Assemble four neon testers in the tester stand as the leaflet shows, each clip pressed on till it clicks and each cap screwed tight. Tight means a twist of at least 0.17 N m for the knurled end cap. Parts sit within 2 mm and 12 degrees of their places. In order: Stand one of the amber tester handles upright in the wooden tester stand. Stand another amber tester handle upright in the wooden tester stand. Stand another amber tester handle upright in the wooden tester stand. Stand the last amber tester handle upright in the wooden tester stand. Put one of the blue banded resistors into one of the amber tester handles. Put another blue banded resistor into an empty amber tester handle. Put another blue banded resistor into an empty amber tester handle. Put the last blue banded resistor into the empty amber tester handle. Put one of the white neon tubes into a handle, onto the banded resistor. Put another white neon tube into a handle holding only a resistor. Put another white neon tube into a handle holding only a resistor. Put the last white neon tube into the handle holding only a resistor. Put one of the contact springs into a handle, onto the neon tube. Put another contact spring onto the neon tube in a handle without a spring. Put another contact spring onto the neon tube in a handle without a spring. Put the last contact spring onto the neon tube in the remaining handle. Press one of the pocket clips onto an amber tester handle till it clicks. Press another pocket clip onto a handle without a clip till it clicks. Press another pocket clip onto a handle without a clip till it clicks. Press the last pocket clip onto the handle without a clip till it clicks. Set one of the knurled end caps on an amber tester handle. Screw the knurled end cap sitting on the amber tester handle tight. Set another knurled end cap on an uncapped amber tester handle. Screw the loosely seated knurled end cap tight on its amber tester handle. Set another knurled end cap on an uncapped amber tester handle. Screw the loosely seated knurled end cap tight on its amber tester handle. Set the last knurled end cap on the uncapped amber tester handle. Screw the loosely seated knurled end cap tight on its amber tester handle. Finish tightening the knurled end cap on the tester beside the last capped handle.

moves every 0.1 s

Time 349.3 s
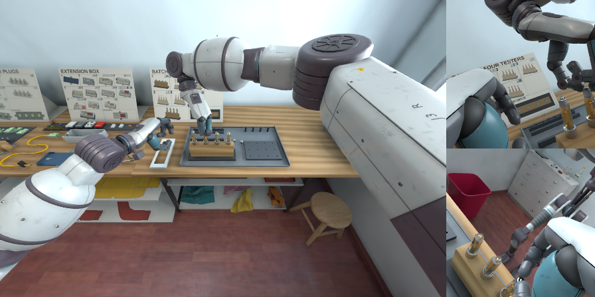C545 R480598368501600499541499409000t524544634i527572636m509554593e553527330 L447603365540580545493551414010t524464633i526420635m509446593e356612233 E500545

Rt502511494i502489494m500500497
Rt503522487i504481487m500499496
Rt504527483i505475483m500499496
R500500500500503500500m500500496
R500500500500508500500t504528482i505474482m500500496
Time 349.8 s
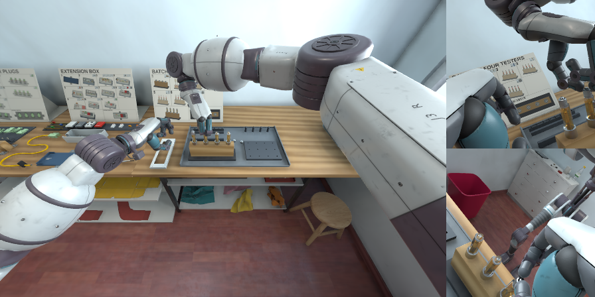C545 R480598368501600499540499408000t524544634i528572636m509554588e553527330 L447603365540580545493551414010t524464633i526420635m509446593e356612233 E500545

R500500501500516500500m500500496e507500500
R500500501500524500500m500500496
R500500501500533500500
R500500501500541501500i505474481m500500496e532503499
R501500502500549501500
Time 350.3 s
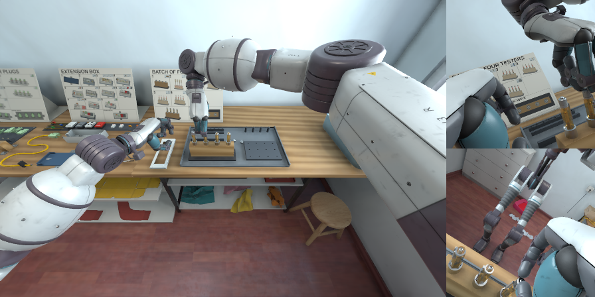C545 R480598369502600500495500400000t522544634i528571636m509554582e562529330 L447603365540580545493551414010t524464633i526420635m509446593e356612233 E500545

R501500501500555501500e555498493
R501500501500559502500t507528481m500502498e563495489
R501500501500560502500
R501500501500559503500e562484481
R501500501501556503500
